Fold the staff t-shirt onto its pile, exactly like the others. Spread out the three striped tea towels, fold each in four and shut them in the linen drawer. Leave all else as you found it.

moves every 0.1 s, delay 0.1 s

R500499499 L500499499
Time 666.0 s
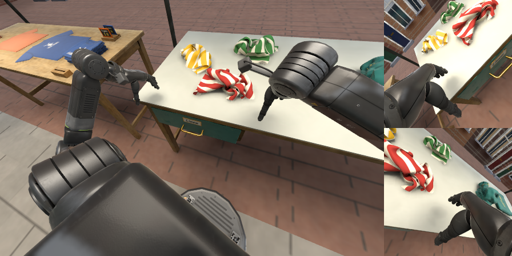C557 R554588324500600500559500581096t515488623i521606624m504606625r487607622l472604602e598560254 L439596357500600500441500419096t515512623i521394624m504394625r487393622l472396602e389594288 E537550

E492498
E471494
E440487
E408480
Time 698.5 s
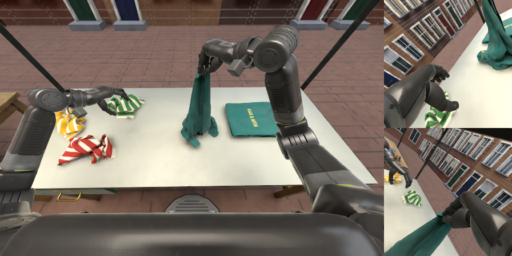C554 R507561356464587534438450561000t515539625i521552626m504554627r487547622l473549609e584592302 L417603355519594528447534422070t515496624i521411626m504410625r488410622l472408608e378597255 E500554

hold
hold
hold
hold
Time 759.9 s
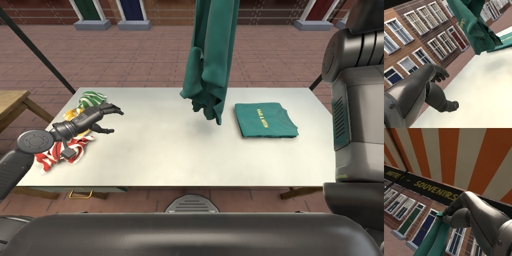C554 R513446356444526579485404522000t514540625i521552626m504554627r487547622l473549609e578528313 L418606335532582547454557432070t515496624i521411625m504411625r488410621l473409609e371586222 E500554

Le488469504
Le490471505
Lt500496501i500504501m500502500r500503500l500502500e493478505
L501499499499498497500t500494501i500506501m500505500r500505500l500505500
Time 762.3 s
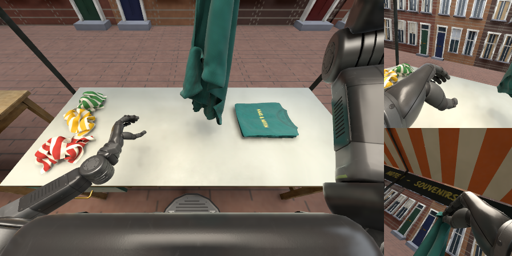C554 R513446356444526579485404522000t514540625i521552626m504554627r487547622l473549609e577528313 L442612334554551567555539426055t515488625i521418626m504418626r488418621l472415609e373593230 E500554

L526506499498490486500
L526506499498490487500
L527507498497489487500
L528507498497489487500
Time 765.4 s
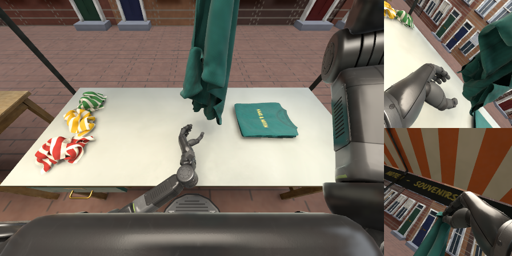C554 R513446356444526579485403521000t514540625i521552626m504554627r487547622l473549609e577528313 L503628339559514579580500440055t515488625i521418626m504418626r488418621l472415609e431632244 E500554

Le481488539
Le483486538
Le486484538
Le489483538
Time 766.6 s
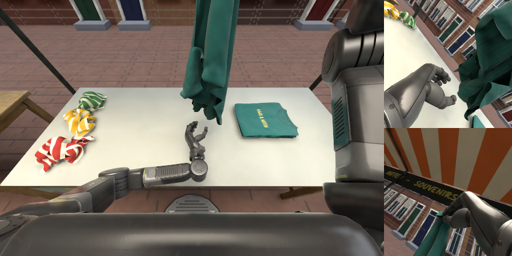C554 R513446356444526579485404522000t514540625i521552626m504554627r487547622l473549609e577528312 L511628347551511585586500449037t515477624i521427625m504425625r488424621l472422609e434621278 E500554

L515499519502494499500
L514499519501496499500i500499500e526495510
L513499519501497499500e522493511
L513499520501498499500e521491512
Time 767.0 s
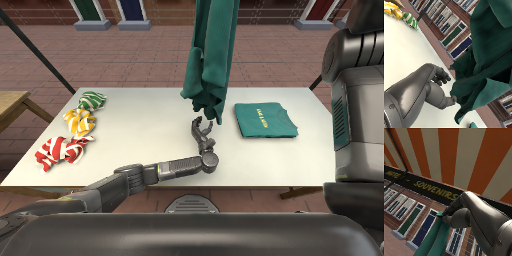C554 R513446356444526579485404522000t514540625i521552626m504554627r487547622l473549609e577528312 L516628355546508589589500454042t515482625i521425626m504425626r488424621l472422609e443620280 E500554

L512499521501498499500e521488515
L510499519501498500500e518486516
L506499515501498500500e514488513
L503499509e509492508
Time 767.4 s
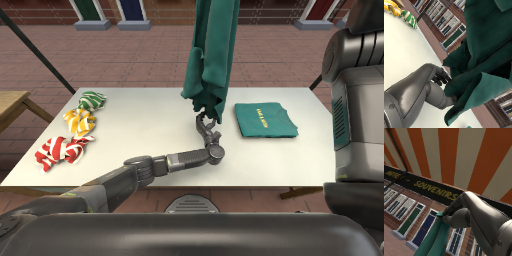C554 R513446356444526579485404522000t514540625i521552626m504554627r487547622l473549609e577528312 L521628364543506590590500457042t515482625i521425626m504425626r488424621l472422609e451615286 E500554

L501499503
hold
hold
hold
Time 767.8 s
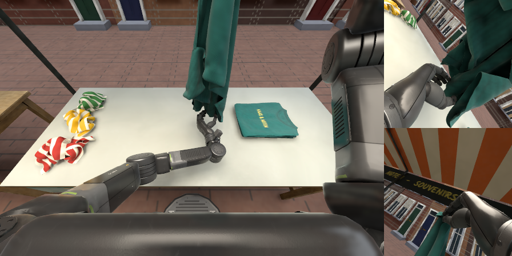C554 R513446356444526579485404522000t514540625i521552626m504554627r487547622l473549609e577528312 L522628365542506590591500458042t515482625i521425626m504425626r488424621l472422609e454613288 E500554

hold
hold
hold
hold
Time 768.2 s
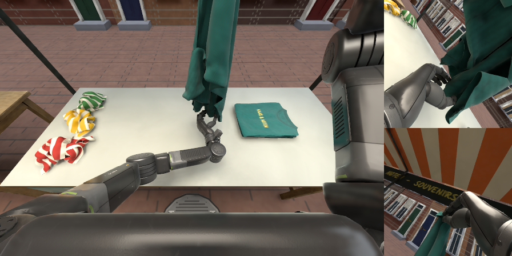C554 R513446356444526579485404522000t514540625i521552626m504554627r487547622l473549609e577528312 L522628365542506590591500458042t515482625i521425626m504425626r488424621l472422609e454613288 E500554

Lt500499500i500501500m500501500
Lt500495500i500506500m500505500r500505500l500505500
Lm500505500
Lt500495500i500506500m500505500r500505500l500505500
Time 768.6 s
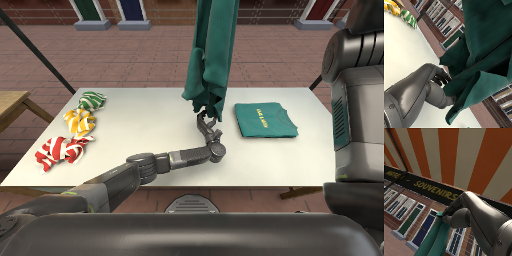C554 R513446356444526579485404522000t514540625i521552626m504554627r487547622l473549609e577528312 L522628365542506590591500458037t515479625i521428626m504428626r488427621l472425609e454613288 E500554

Lt500495500i500506500m500505500r500505500l500505500
Lt500495500i500506500m500505500l500505500
Lt500495500i500506500m500506500r500505500l500505500
Lt499495500i500506500m500506500r500504500l500505500
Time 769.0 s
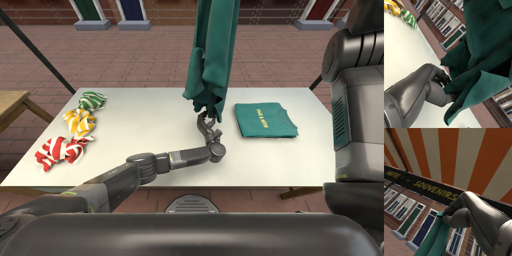C554 R513446356444526579485404522000t514540625i521552626m504554627r487547622l473549609e577528312 L522628365542506590591500458024t516474625i521436626m504434626r488432621l472431609e454613288 E500554

Lt499495500i500506500m500506500r500505500l501505500
Lt500495500i500506500m500506500r500505500l501506500
Lt500495500i500506500m500506500r500505500l500505500
Lt500495500i500507500m500506500r500505500l500505500
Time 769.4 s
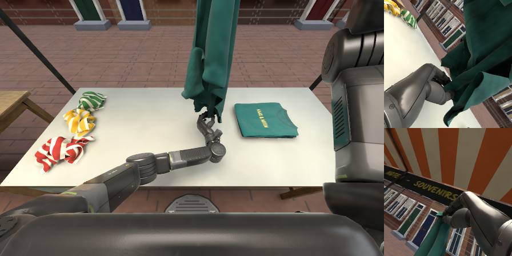C554 R513446356444526579485404522000t514540625i521552626m504554627r487547622l473549609e577528312 L522628365542506590591500458009t515467625i521444626m504442626r488439621l473439609e454613288 E500554

Lt500494500i500507500m500506500r500505500l500505500
Lt500494499i500508498m500506499r500505500l500505500
Lt500493499m500506499r500505500l500505500
Lt500496499i500503499m500504499r500505500l500506500
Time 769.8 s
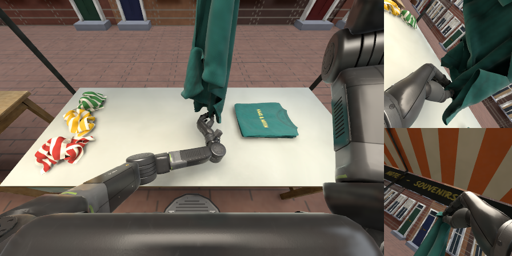C554 R513446356444526579485404522000t514540625i521552626m504554627r487547622l473549609e577528312 L522628365542506590591500458002t515465625i521449626m504448626r488445622l472444609e454613288 E500554

Lt501484495i499509497m500504498r500507500l500506500
Lt503471489i498516494m501507496r500506500
Lt504464484i498520491m501509495
Li497520491
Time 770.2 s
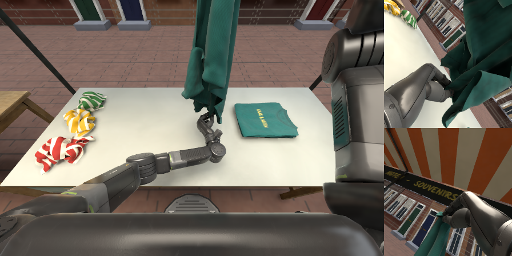C554 R513446356444526579485404522000t514540625i521552626m504554627r487547622l473549609e577528312 L522628365542506590591500458000t515464625i522449626m504449626r488452622l472451609e454613288 E500554

hold
Lt504466483
Lm500510494
hold
hold
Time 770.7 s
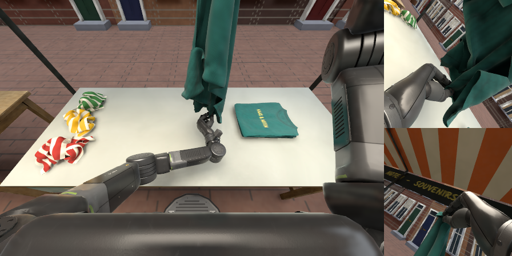C554 R513446356444526579485404522000t514540625i521552626m504554627r487547622l473549609e577528312 L522628365542506590591500458000t515463625i522449626m504449626r488453622l472451609e454613288 E500554

Lm501509495
hold
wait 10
R505509498499499499500 L487495497499503501500
R512521497498498498500 L473492494497507502500
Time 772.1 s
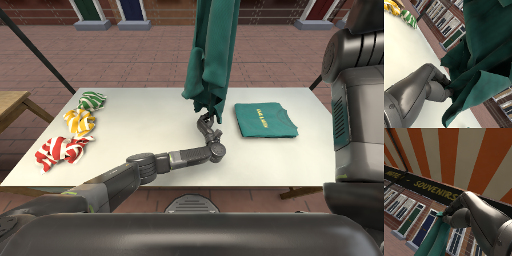C554 R513447355444526579485404522000t514540625i521552626m504554627r487547622l473549609e578529312 L522628365543506590590500457000t515463625i522449626m503449625r488453622l472451609e451614288 E500554

R519532498496498497500 L459489492495510503500e437498504
R521538497495498496500 L454485491494512504500e429491503
R523540496495497496500 L452482491494513504500e427484501
R523539496495496496500 L454482491495513504500e432478497
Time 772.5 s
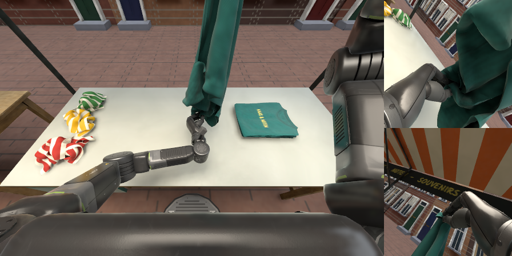C554 R520459355443532576481405526000t514540625i521552626m504554627r487547622l473549609e585537311 L508624362553514584584501446000t515463625i522449626m503449625r488453622l472451609e430612289 E500554

R523538496495497496500 L457482493495513505500e436473495
R521537496495497496500 L460481494495512505500e442469494
R519535496495497495500 L465480496498511508500
R518533496495498495500 L468480496503510511500
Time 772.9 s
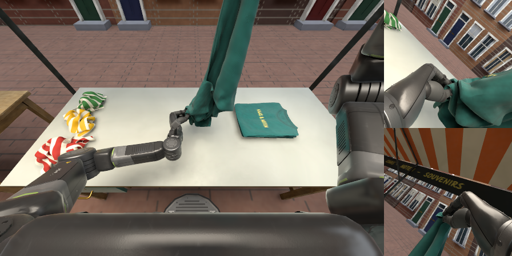C554 R530476354442540571475408531000t514540625i521552626m504554627r487547622l473549609e597550307 L490618359566524571573501432000t515463625i522449626m503449625r488453622l472451609e404602287 E500554

R518531495495498495500 L471480497506509512500
R518529495495498495500 L472479497507508513500
R518527495495498496500 L474478498508508513500
R517527495495498496500 L474477498508508514500
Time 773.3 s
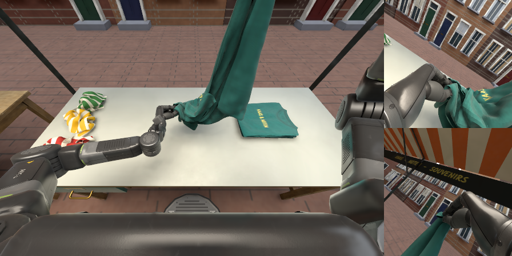C554 R539491352443550566467413537000t514540625i521552626m504554627r487547622l473549609e607560299 L477609358570533563561519423000t515463625i522449626m503449625r488453622l472451609e385587281 E500554

R516526494495498495500 L476477498507508513500
R516526494494498495500 L477475498507508513500
R515526494495498495500 L478475498508508513500
R514527494495499495500 L478474498508508514500
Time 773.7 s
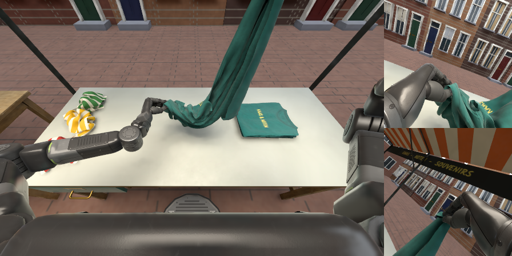C554 R546503350445558560461418543000t514540625i521552626m504554627r487547622l473549609e613566293 L467599357570540559546538420000t516463625i522449626m503450625r488453622l472451609e375576275 E500554

R513527494495499495500 L480474498507508514500
R512528493495498495500 L481473498507508513500
R511530493495498495500 L481472498508508513500
R510531494495498495500 L481472499508508513500t503466484
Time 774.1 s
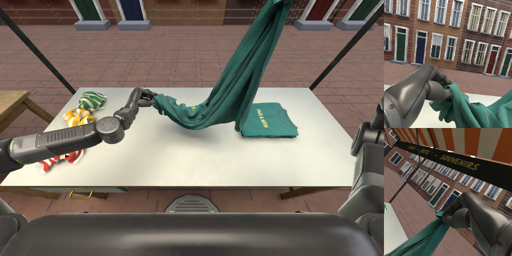C554 R551514348447565555455424546000t514540625i521552626m504554627r487547622l473549609e616570287 L460590357568547556530552420000t516463625i522449626m503450625r488453622l472451609e370567269 E500554

R507533494495498495500 L482471499507508513500
R506535493495498495500 L481470499507507512500
R506537493494498495500 L482468499508506512500
R506539493494498494500 L482468500508506512500
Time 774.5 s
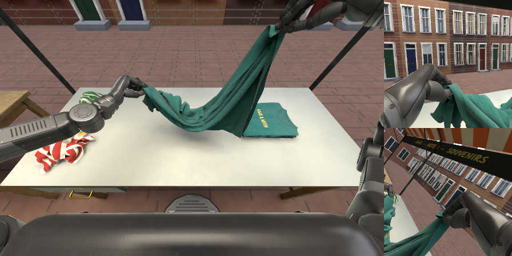C554 R555531345451572549448431551000t514540625i521552626m504554627r487547622l473549609e621577277 L451578356564554554508566425000t516463625i522449626m503450625r488453622l472451609e364557259 E500554

R505541493494498494500m501488494 L483466500507506512500
R504541493494498494500 L484466499507506511500
R504536494495498494500 L487470499507505509500
R503529495496499495500 L490476499505504507500
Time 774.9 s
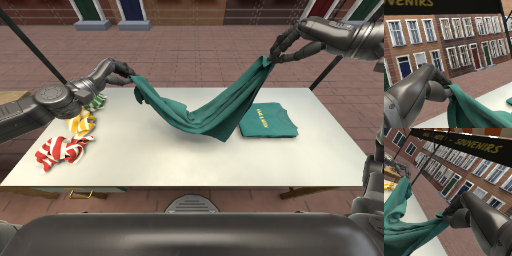C554 R556546343455579542442439554000t514540625i521552626m504554627r487547622l473549609e623582271 L445566357560559555492572431000t516463625i522449626m503450625r488453622l472451609e363552255 E500554

R502525495497499496500 L492478500504503506500
R502527495497499496500 L491476500505503507500
R502531495496499496500 L491474500505504508500
R502533494496499496500 L490472500505504508500
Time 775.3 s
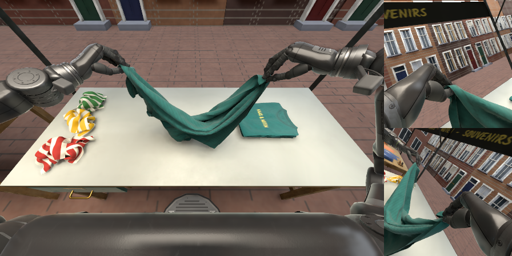C554 R558560341460584537437446556000t514540625i521552626m504554627r487547622l473549609e624586263 L440555356556561556479576438000t516463625i522449626m503450625r488453622l472451609e363542251 E500554

R502539493496498495500e498515483 L489467500506504509500
R502545493495498495500 L488463499507505511500e501487495
R501544493495498495500 L489464499506505510500
R500534494496499496500 L491472500505504508500
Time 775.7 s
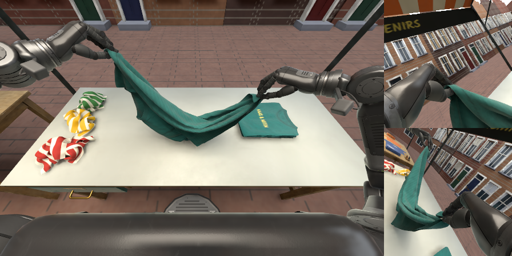C554 R559578338465589530433454558000t514540625i521552626m504554627r487547622l473549609e623592255 L435542356551563558464577447000t516463625i522449626m503450625r488453622l472451609e363537250 E500554

R500520496498499497500 L495481500
R500508498 L498492500501501502500
R500501500
hold
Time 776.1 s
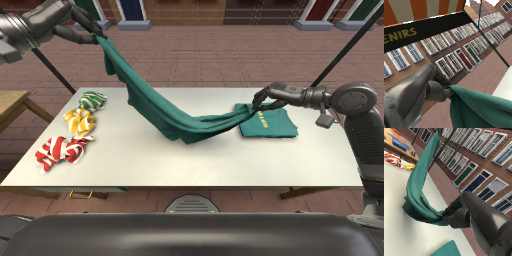C554 R559586336468591527430458558000t514540625i521552626m504554627r487547622l473549609e622594253 L433536357549565558459576451000t516463625i522449626m503450625r488453622l472451609e363535250 E500554

hold
hold
hold
R500500501 L501499500
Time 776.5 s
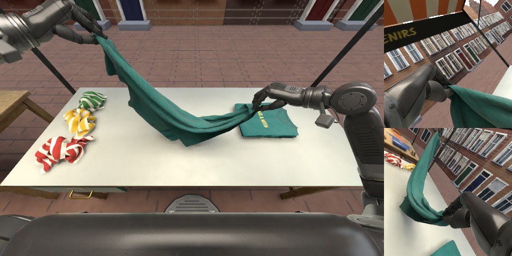C554 R559586336468591527430458558000t514540625i521552626m504554627r487547622l473549609e622594253 L433536357549564558459576451000t516463625i522449626m503450625r488453622l472451609e363535250 E500554

R500500502
hold
hold
hold
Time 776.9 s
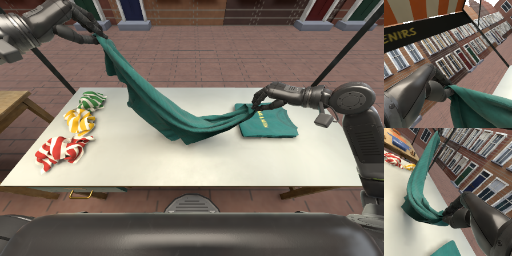C554 R559586337468591527430458558000t514540625i521552626m504554627r487547622l473549609e622594254 L433536357549564559459576451000t516463625i522449626m503450625r488453622l472451609e364535250 E500554

hold
hold
hold
hold
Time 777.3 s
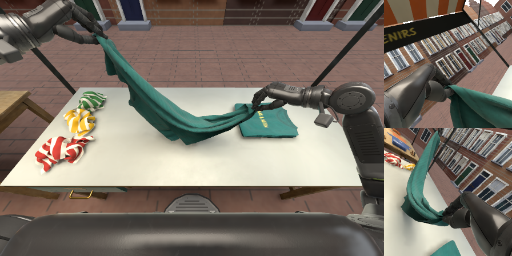C554 R559586337468591527430458558000t514540625i521552626m504554627r487547622l473549609e622594254 L433536357549564559459576451000t516463625i522449626m503450625r488453622l472451609e364535250 E500554

hold
hold
hold
hold
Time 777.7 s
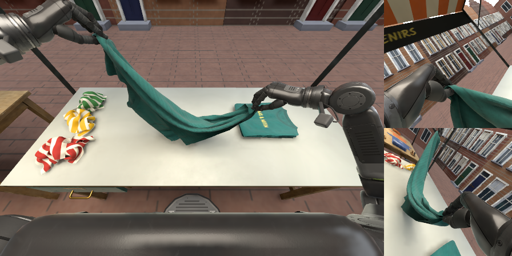C554 R559586337468591527430458558000t514540625i521552626m504554627r487547622l473549609e622594254 L433536357549564559459576451000t516463625i522449626m503450625r488453622l472451609e364535250 E500554

hold
hold
hold
hold
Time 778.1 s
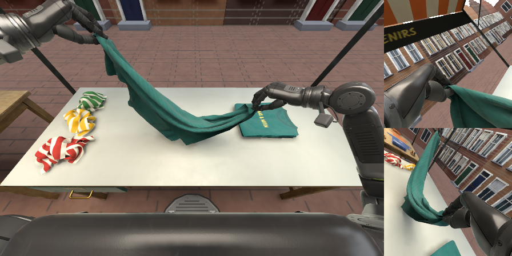C554 R559586337468591527430458558000t514540625i521552626m504554627r487547622l473549609e622594254 L433536357549564559459576451000t516463625i522449626m503450625r488453622l472451609e364535250 E500554

hold
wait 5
Le499505501
hold
Le499510503
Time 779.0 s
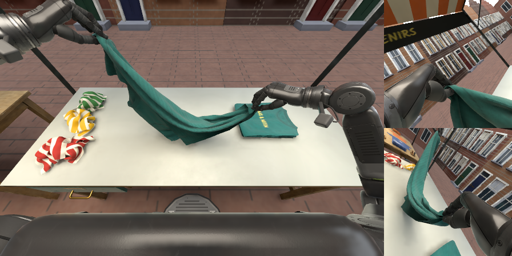C554 R559586337468591527430458558000t514540625i521552626m504554627r487547622l473549609e622594254 L433536357549564559459576451000t516463625i522449626m503450625r488453622l472451609e363537250 E500554

hold
Le499511503
hold
Le499511503
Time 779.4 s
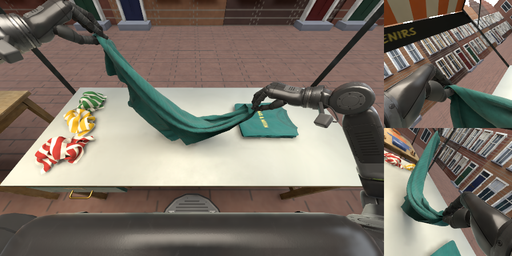C554 R559586337468591527430458558000t514540625i521552626m504554627r487547622l473549609e622594254 L433536357549564559459577451000t516463625i522449626m503450625r488453622l472451609e363540251 E500554

hold
Le499510503
hold
Le499509503
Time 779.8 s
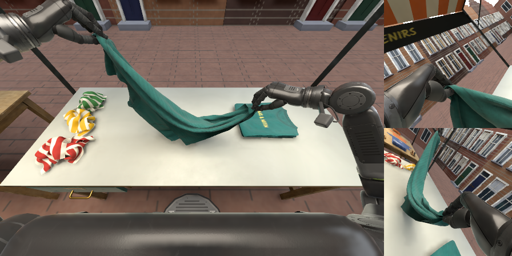C554 R559586337468591527430458558000t514540625i521552626m504554627r487547622l473549609e622594254 L433536357549564558459576450000t516463625i522449626m503450625r488453622l472451609e363544252 E500554

L501497499e499510503
Le499510503
hold
Re500499500 Le500508503
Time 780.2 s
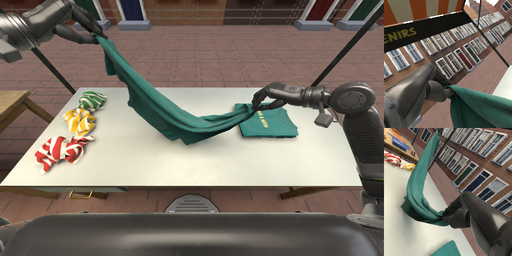C554 R559586337468591527430458558000t514540625i521552626m504554627r487547622l473549609e622594254 L433536357549565558459576450000t516463625i522449626m503450625r488453622l472451609e363547253 E500554

Le500510505
Re500501501 Le501511504
Re499501501 Le501511504
Le502510504
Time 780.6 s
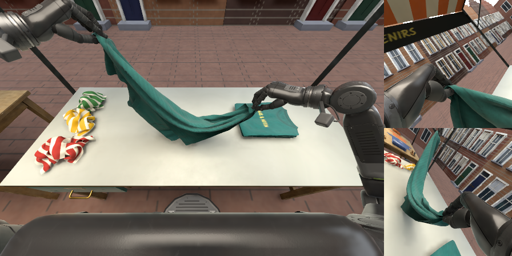C554 R559585337468591527430458558000t514540625i521552626m504554627r487547622l473549609e622594254 L433535357549564558459576451000t516463625i522449626m503450625r488453622l472451609e363551255 E500554

Le502511504
Le503513507
Le503515507
Le503517506
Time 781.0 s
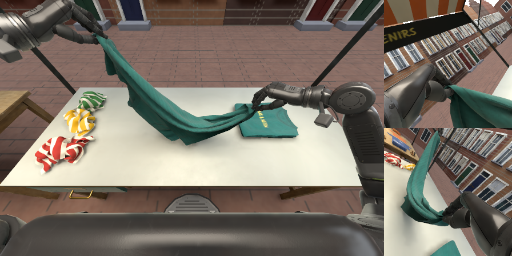C554 R559586337468591527430458558000t514540625i521552626m504554627r487547622l473549609e622594254 L433536357549565558459576451000t516463625i522449626m503450625r488453622l472451609e364557257 E500554

Le505518510
Le506521511
Le509526514
Le511527515
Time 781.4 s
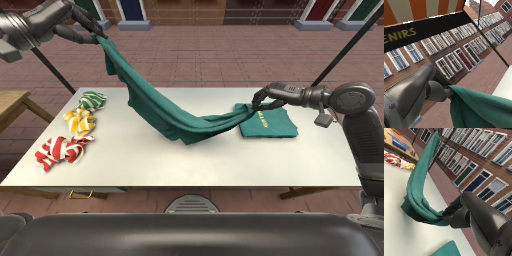C554 R559586337468591527430458558000t514540625i521552626m504554627r487547622l473549609e622594254 L433536357549564558459576451000t516463625i522449626m503450625r488453622l472451609e366566262 E500554

Le509519512
hold
hold
R500499499
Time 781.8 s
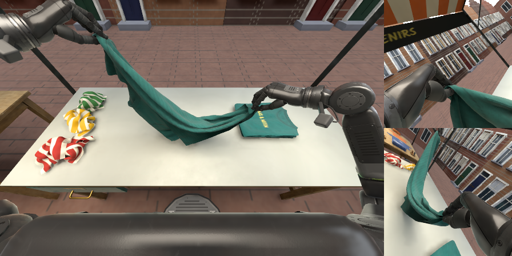C554 R559586337468591527430458558000t514540625i521552626m504554627r487547622l473549609e622594254 L433536357549564558459577451000t516463625i522449626m503450625r488453622l472451609e369571264 E500554

hold
hold
R496501500 L506489499502500499500
R491502501 L512479499503500498500
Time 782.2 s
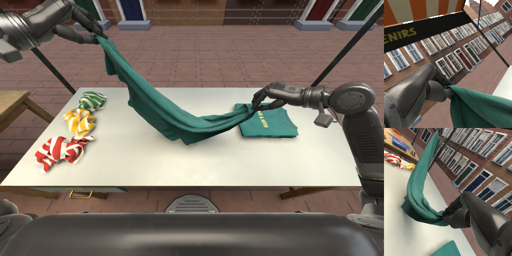C554 R558586337468591527430458558000t514540625i521552626m504554627r487547622l473549609e622594254 L433536357549564559459577451000t516463625i522449626m503450625r488453622l472451609e369571264 E500554

R487503502 L518468499504499498500
R485504503 L521463499504499497500
R483505503 L523459499505499496500
R483505502 L523459499505499496500
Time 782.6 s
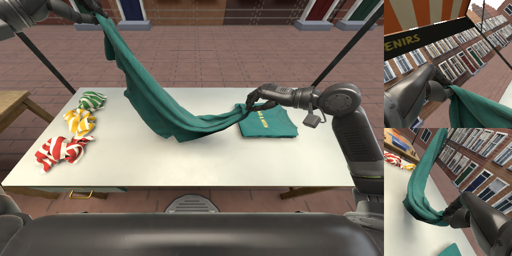C554 R552588338468591527430458558000t514540625i521552626m504554627r487547622l473549609e620596257 L442520357551558563463581455000t516463625i522449626m503450625r488453622l472451609e372568275 E500554

R483505502 L523459499505499496500
R483505502 L522460498504498496500
R486503502 L518467498504499497500
R490502501 L513475498503499498500
